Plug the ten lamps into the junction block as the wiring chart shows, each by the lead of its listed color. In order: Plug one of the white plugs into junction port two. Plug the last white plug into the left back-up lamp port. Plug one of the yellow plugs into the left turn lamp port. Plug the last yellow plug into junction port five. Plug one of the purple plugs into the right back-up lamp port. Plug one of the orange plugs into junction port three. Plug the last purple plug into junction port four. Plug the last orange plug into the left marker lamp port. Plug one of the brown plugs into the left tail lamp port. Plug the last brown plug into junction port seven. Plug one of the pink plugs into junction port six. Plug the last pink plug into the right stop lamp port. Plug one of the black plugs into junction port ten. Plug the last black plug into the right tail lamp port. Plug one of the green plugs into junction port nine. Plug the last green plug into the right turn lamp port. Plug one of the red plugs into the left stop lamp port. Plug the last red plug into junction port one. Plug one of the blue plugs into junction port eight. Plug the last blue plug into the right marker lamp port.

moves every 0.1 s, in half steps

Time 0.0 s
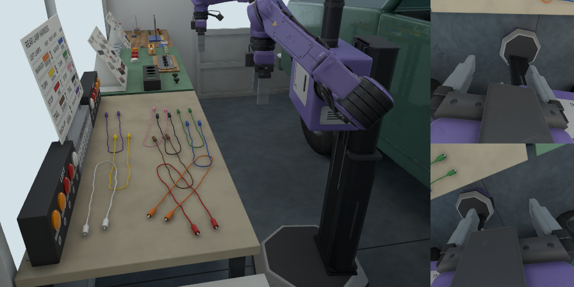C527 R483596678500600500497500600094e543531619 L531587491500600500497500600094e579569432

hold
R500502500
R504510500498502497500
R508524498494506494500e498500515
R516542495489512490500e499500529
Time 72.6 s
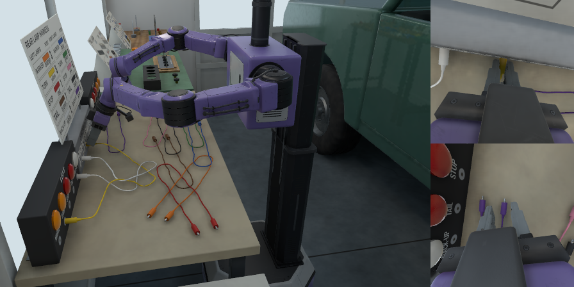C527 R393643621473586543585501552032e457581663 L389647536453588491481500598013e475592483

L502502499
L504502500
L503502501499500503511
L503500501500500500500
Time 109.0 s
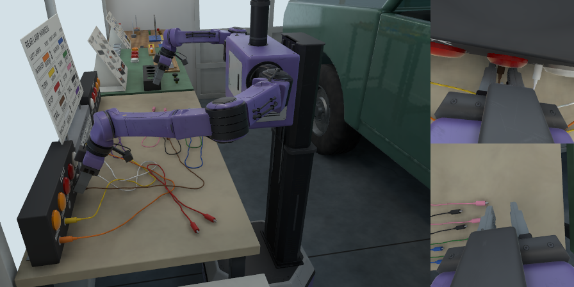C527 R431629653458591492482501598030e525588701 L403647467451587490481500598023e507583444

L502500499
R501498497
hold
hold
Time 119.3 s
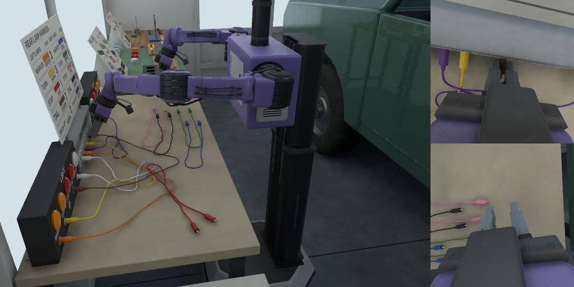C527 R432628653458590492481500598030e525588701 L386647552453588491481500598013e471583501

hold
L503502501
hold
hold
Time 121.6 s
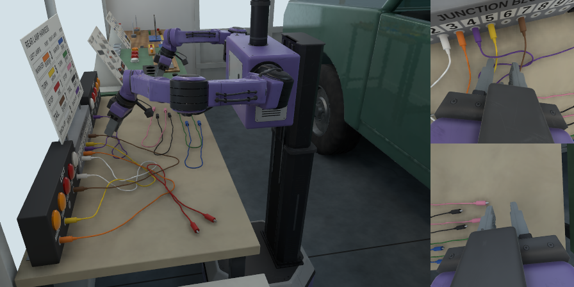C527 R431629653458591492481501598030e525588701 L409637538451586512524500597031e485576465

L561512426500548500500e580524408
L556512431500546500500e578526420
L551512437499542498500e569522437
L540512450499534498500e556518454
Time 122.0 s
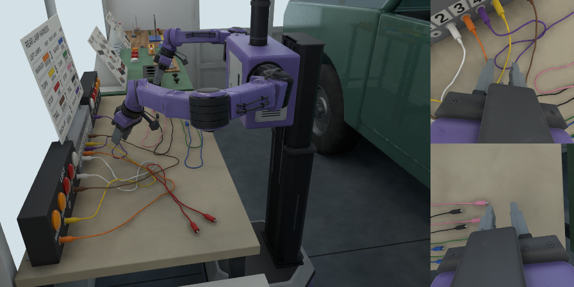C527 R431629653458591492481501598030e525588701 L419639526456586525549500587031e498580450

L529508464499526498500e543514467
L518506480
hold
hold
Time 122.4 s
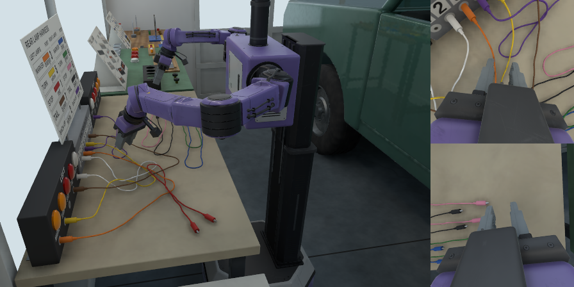C527 R431629653458591492482501598030e525588701 L422640521459587529559500581031e503582446

hold
hold
B500500495
B500500485
B500500473
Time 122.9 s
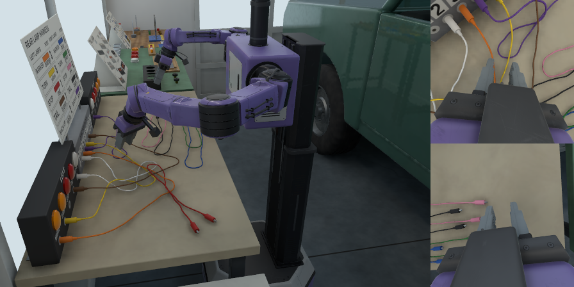C527 R432629655458591493483500599030e527588701 L422641523460587530560500580031e501582447

R502500503 L499498503 B500500462
R502500503500502500500 B500500452
B500500443
R501500502 B500500436
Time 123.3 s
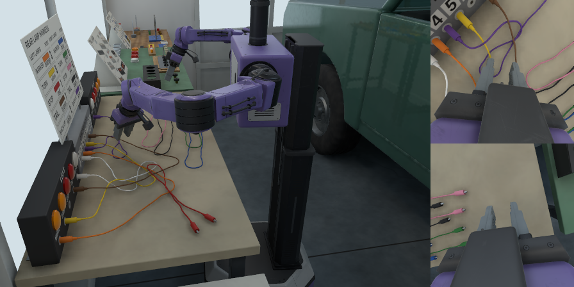C527 R445629670458591498497500600030e545588703 L416640541464587535570500571031e485582455

L499500503 B500500430
B500500425
R501500502 B500500421
B500500419
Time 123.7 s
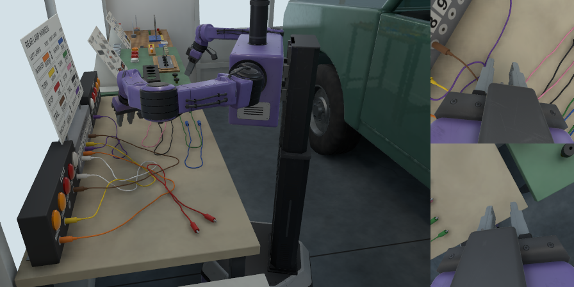C527 R469629690458591508519500598030e574588701 L413640571473587542584500554031e461582471

B500500418
B500500420
B500500422
B500500426
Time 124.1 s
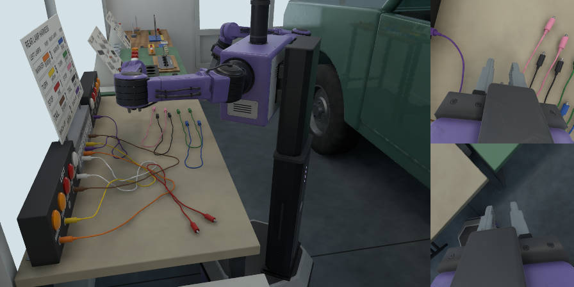C527 R499629706461591517541500591030e604588691 L417640603483587547594500533031e441582495

B500500432
B500500439
L499500498 B500500447
B500500456
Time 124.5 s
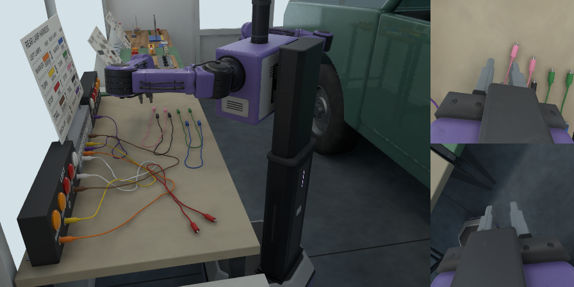C527 R525629713465591524558500582030e625588679 L425640627492587549599500515031e428582516

R499500498 L498500497 B500500467
B500500478
R496500498 B500500489
L498500497
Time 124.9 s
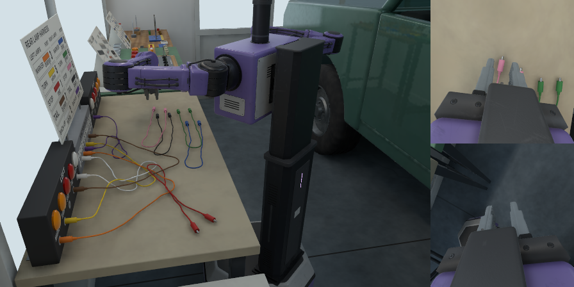C527 R535629714467591527563500577030e633588673 L429640635496587550600500508031e425582525

hold
hold
hold
L500502500
L500512500500502500500
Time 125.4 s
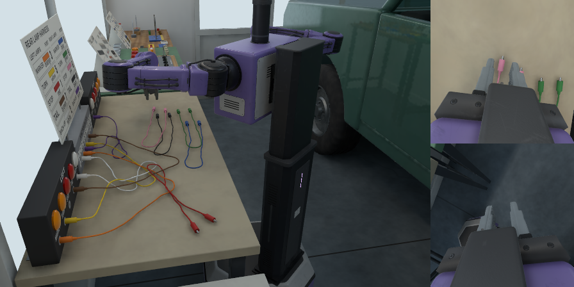C527 R535629714467591527563500577030e632588673 L429640635496587550600500508031e425582525

L502526499
L502544499500504500500
L501556497500506500500
L501556497
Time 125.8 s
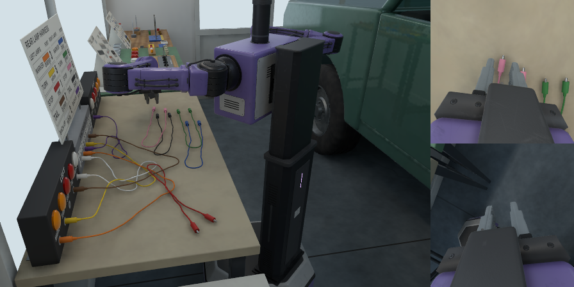C527 R535629714467591527563500577030e632588673 L429647635497587550600500506031e425584525

L502548499
L502534499
L502522499
L500510500
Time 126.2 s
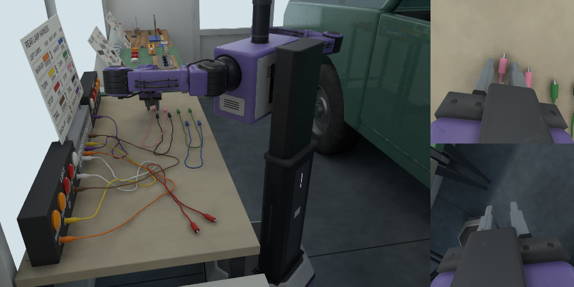C527 R535629714467591527563500577030e632588673 L429653635498587550600500505031e425586526

L500504500
hold
hold
L500500500500500500470
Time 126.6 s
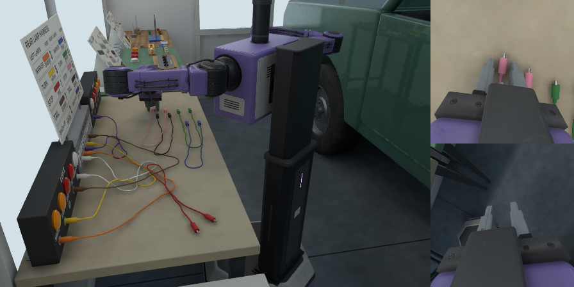C527 R535629714467591527563500577030e632588673 L429654635498587550600500505031e425587526

hold
hold
hold
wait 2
L498494497
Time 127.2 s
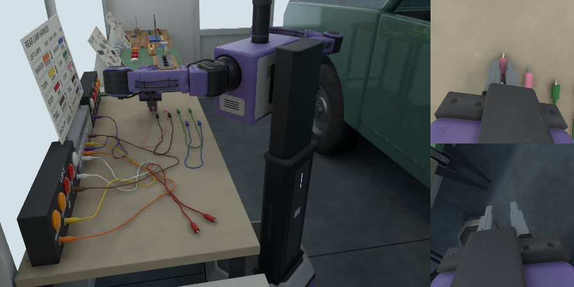C527 R535629714467591527563500577030e632588673 L429654635498587550600500505012e425587526

L496482493e501500490
L490468483497494499500
L482460471495482499500
L471458457490470499500
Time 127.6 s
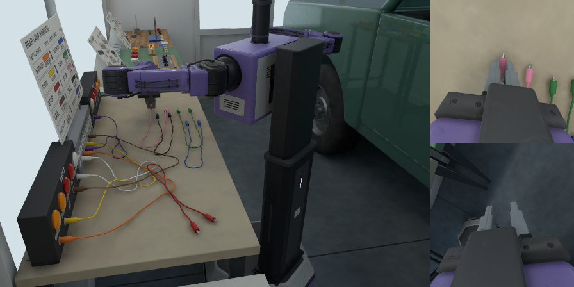C527 R535629714467591527563500577030e632588673 L427649631495587548599500510012e425585523

L463460443487462498500
L459462432486456497500
L456466426486454497500e512480453
L455468422488452496500e514486450
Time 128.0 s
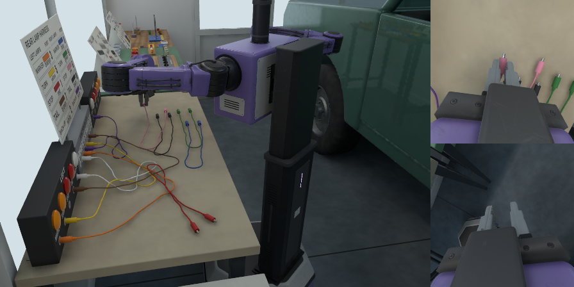C527 R535629714467591527563500577030e632588673 L420643620486591539594500534012e426581517

L454472420488452496500e515488451
L455474417490450495500e517492450
L457478416491450496500
L457480414493450497500
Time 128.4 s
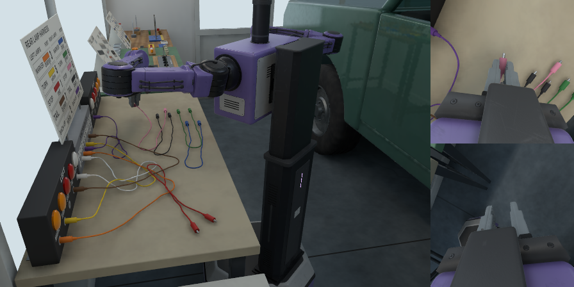C527 R535629714467591527563500577030e632588673 L413638607478593529580500560012e429579508

L459482413495450496500
L461482412496450498500
L464484410497452499500
L469488409498452501500
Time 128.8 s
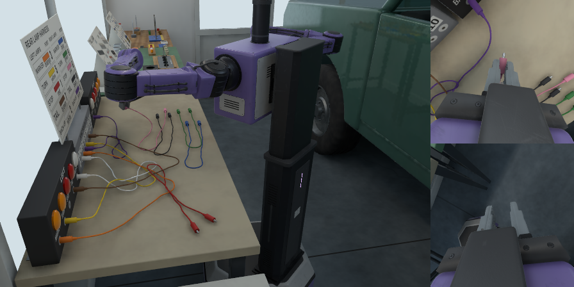C527 R535629714467591527563500577030e632588673 L406635592472594521560500580012e434580499

L470490408501450502500
L474494406502450503500
L476498407503450505500
L481502406501452506500
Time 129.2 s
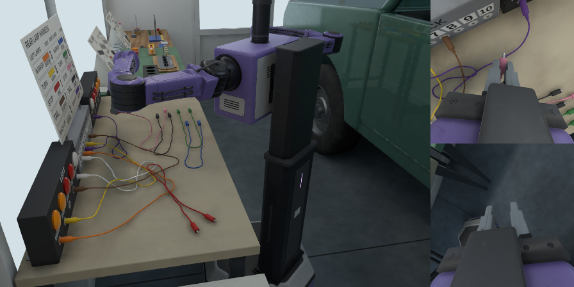C527 R535629714467591527563500577030e632588673 L402634576465593513535499594012e440583488

L485506406501452509500
L490510406502452511500
L493516406500452512500
L492522409501452513500
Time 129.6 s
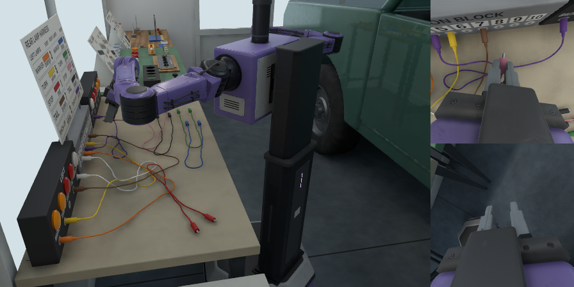C527 R535629714467591527563500577030e632588673 L400636560457590503508500600012e449588479

L488530414499452514500
L481538423498458513500
L472544438497466511500
L465544453497478507500
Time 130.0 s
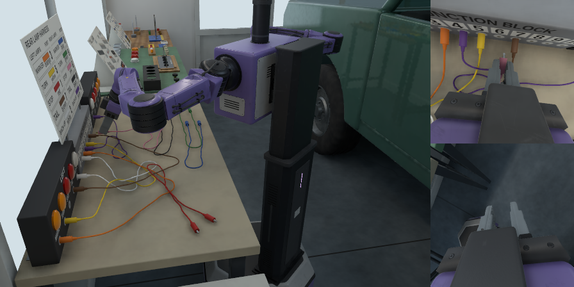C527 R535629714467591527563500577030e632588673 L397643548452587492484500599012e455592475

L464538471499488503500
L470526485
hold
L493504500
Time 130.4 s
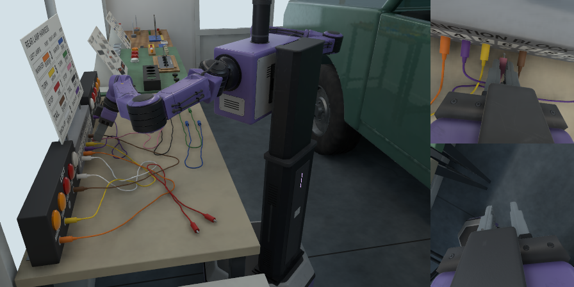C527 R535629714467591527563500577030e632588673 L392647545451587490481500598012e455592475

hold
L500500500
hold
L499500498
L493500497
L486500497
L479500496
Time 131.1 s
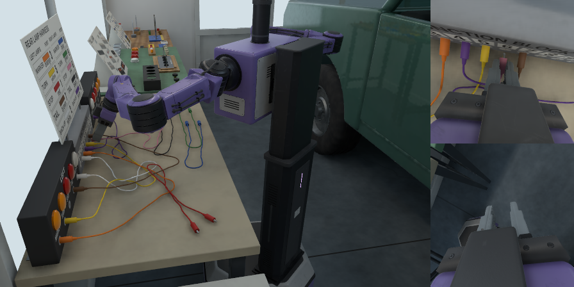C527 R535629714467591527563500577030e632588673 L391647545451587490481500598012e455592475

L474500495
L469500495
L468500494
L471500494
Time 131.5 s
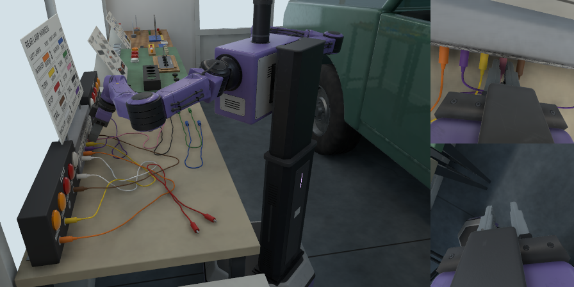C527 R535629714467590527563501577030e632588673 L388647544452587491481500598012e453592476

hold
hold
hold
L491500496
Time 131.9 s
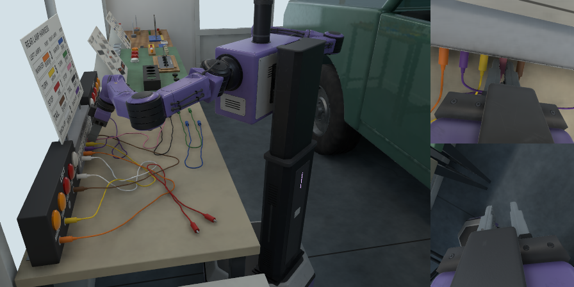C527 R536629714467590527563501577030e632588673 L388647544454588491481500598012e453591476

L501500497
L502500499
L502500499499500505511
L502500499499500503500
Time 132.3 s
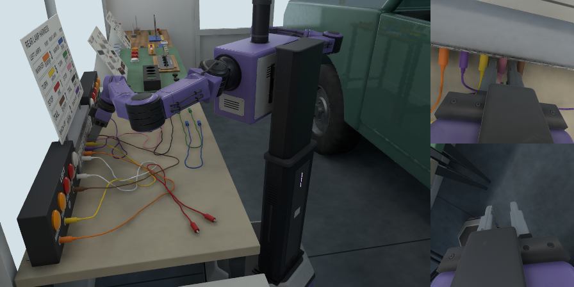C527 R535629714467591527563500577030e632588673 L388647544451587490481500598023e454592475

L503500501
hold
hold
hold
L511484503
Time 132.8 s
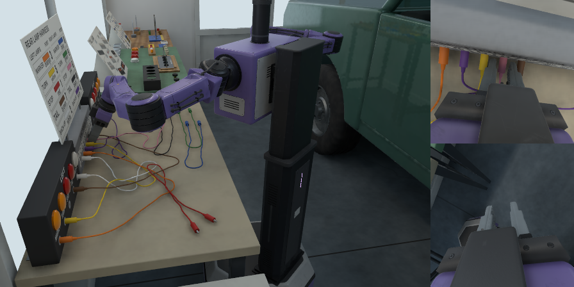C527 R535629714467591527563500577030e632588673 L388647544451587490481500598023e454592475

L524468509
L536456525501508497500
L540454543500520493500
L538464566500530488500
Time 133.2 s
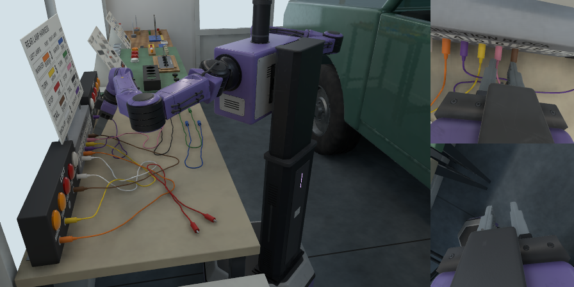C527 R535629714467591527563500577030e632588673 L394640549452588494487500599023e454592475

L529474583501538486507
L522486594501542486500
L521492597501546486500
L527496598499546487500
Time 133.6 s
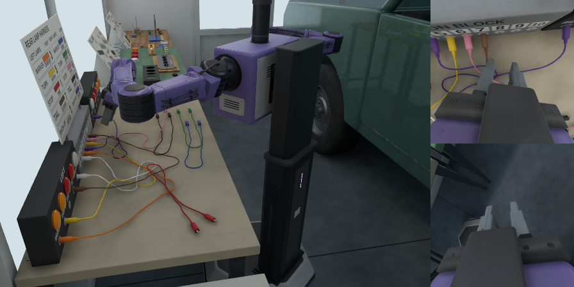C527 R535629714467591527563500577030e632588673 L398638564459591504512500599030e447588481

L530498596498546489500
L537502597499546491500
L542504594498546492500e458480551
L548506590499548494500
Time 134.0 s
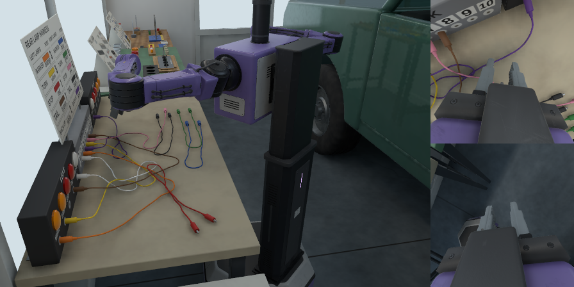C527 R535629714467591527563500577030e632588673 L404638580467593513538501593030e439583490

L552506590500548496500
L555508588501548497500
L557508587500548500500
L558508584501548502500
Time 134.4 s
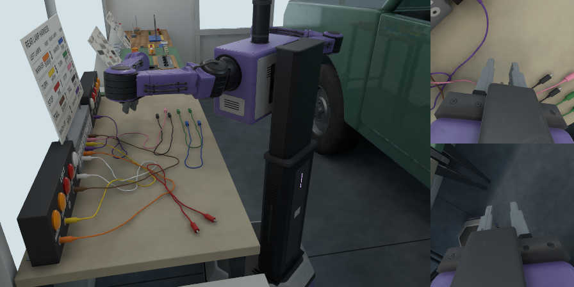C527 R535629714467591527563500577030e632588673 L413639595473594521562501579030e433580499

L560508583504546502500
L561508582507546503500e478498548
L565510580508546505500e479502555
L565510577508546505500e481504554
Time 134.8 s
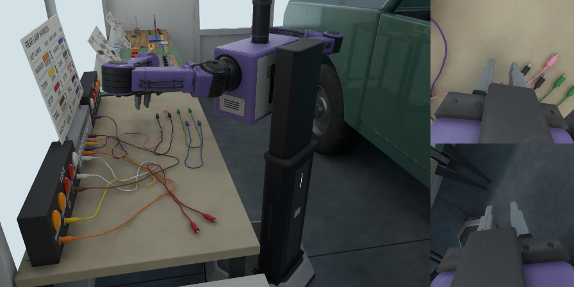C527 R535629714467591527563500577030e632588673 L424641609477593530581501559030e429579508

L565510577510546505500e483504550
L565508577512546504500e485506549
L566508575515546505500e487508545
L563508569514542503500e488512542
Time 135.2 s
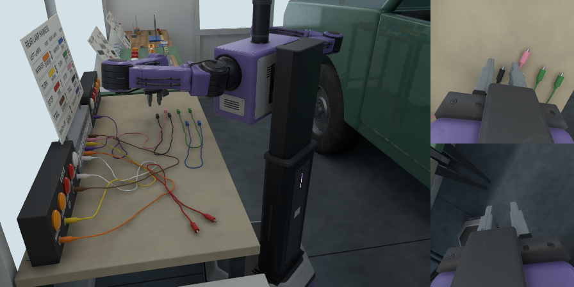C527 R535629714467591527563500577030e632588673 L435642622484590541593500536030e426579517

L558508561514538503500
L546506549511530503500
L535504535508522502500
L521502520505514501500
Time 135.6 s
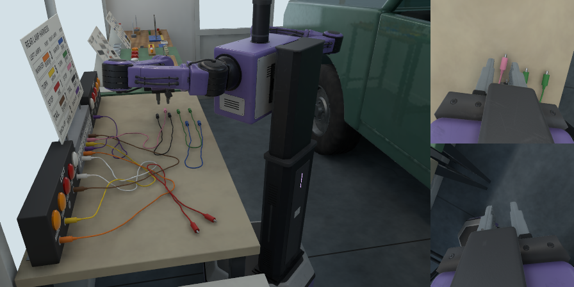C527 R535629714467591527563500577030e632587673 L442643630490587548598500519030e425581523

hold
hold
hold
hold
L500516500500502500500
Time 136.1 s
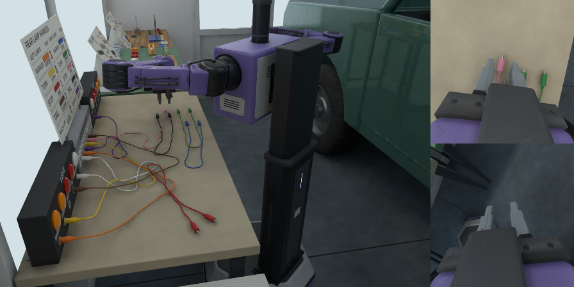C527 R535629714467591527563500577030e632587673 L443643631491586549598500517030e425581524

L500534500
L500548500500504500500
L500552500
L500542500
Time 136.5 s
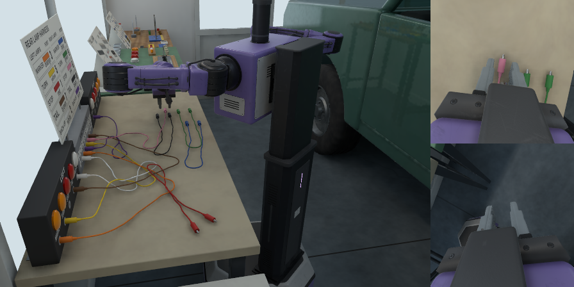C527 R535629714467591527563500577030e632587673 L443650631492587549599500516030e425584525

L500530500
L499516498
hold
hold
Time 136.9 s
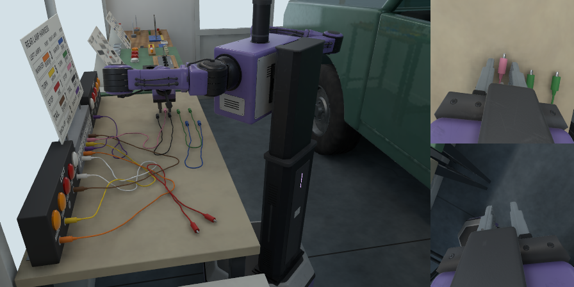C527 R535629714467591527563500577030e632587673 L443654631492586550599500515030e425585525

hold
L500500500500500500470
hold
hold
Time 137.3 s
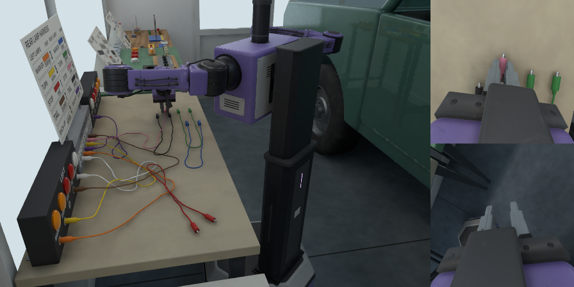C527 R535629714467591527563500577030e632587673 L443654631492586550599500515012e425585525

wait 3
L500492500
L496480500e500498493
L489468502500494500500
L478460502500482500500
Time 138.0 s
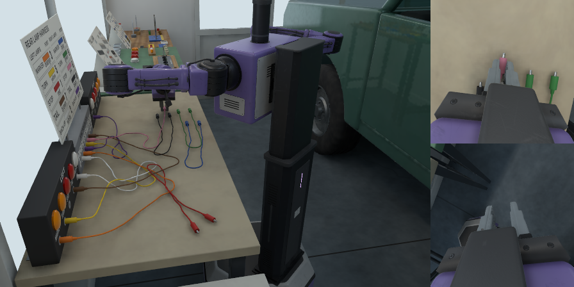C527 R535629714467591527563500577030e632587673 L442651631492587549599500516012e425585525

L467456504500470500500
L454456505500460500500
L445458505500454500500
L439462504500450500500
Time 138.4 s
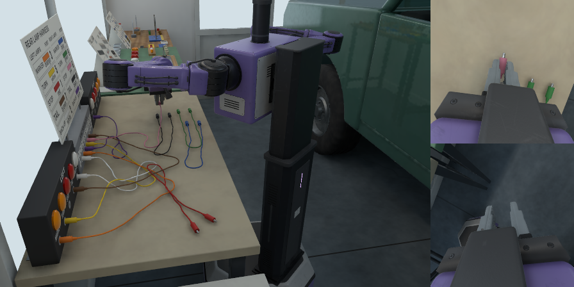C527 R535629714467591527563500577030e632587673 L435644631482587547593500536012e425581526

L435466504500450500500e501480521
L433470505500450500500e501482525
L433474505500450500500e500486523
L430478505498452501500
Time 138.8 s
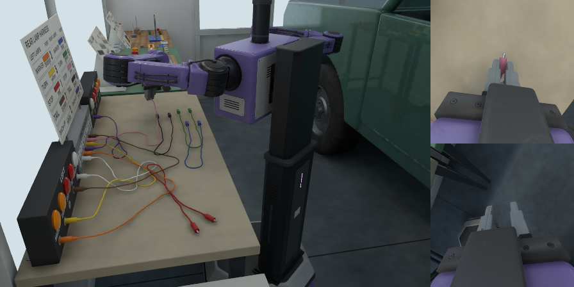C527 R535629714467591527563500577030e632588673 L424639632470587540579500561012e425577529

L430480505498452501500
L429484503500452500500
L429486503501450502500
L429490503501450502500
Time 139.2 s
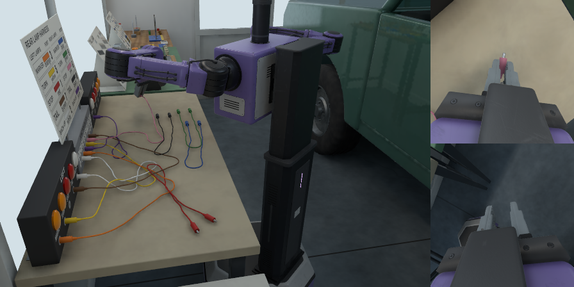C527 R535629714467591527563500577030e632588673 L413636633460587529559500581012e425574534

L429494503501450502500e503492540
L429498503500452500500e504498545
L429502503500452500500e505500546
L431506502500452500500e506502548
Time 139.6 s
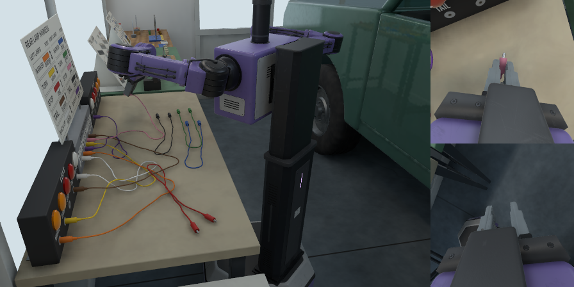C527 R535629714467591527563500577030e632588673 L401636633453587516533500594012e426573542

L433512501500450500500
L434516500501450502500
L435522497499452503500
L439526495501452502500
